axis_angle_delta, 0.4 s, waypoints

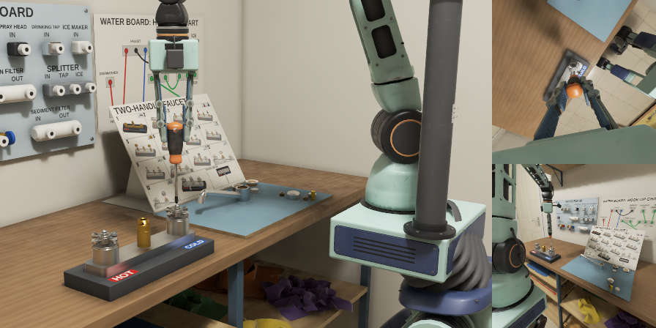R 419 235 262, -1 0 -100, -70 -71 1, 31. Base. Camera -403 1182 467, 55 -81 -21, -82 -57 1

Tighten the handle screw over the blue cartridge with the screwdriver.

position: 0.1 0.1 0.1; rotation: 0.01 0.01 1.00 48.8; gripper: 0.0
base: 0.0 0.0 0.0
